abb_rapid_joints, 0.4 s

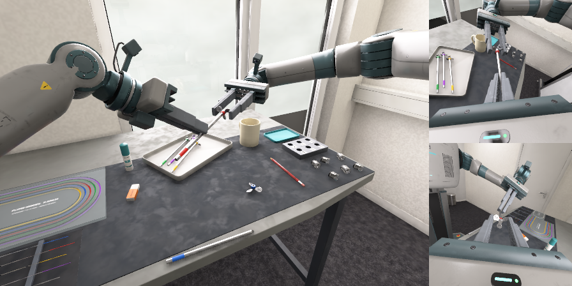R joints 86 40 -102 63 -6 88 73, 634 -163 219, -39 90 -17, 91 40 4, 40. L joints 69 30 -62 104 -83 59 4, 597 -65 211, 0 -82 -58, -87 -29 40, 7. Torso joints 691. Camera 197 164 409, 74 -49 -46, -57 -82 -3
T_ROB_R: MoveAbsJ [85.6,40.4,-101.6,63.4,-6.4,87.8,72.9], vmax, fine, tool0;
T_ROB_R: g_MoveTo 39.6;
T_ROB_L: MoveAbsJ [68.6,29.7,-62.2,103.5,-83.2,59.4,3.8], vmax, fine, tool0;
T_ROB_L: g_MoveTo 6.8;
Set_torso [690.7];

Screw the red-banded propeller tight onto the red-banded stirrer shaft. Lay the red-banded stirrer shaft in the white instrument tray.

T_ROB_R: MoveAbsJ [91.2,39.2,-113.9,63.7,2.0,87.3,120.3], vmax, fine, tool0;
T_ROB_R: g_MoveTo 33.6;
T_ROB_L: MoveAbsJ [68.6,29.6,-62.2,103.5,-83.1,59.5,3.5], vmax, fine, tool0;
T_ROB_L: g_MoveTo 0.0;
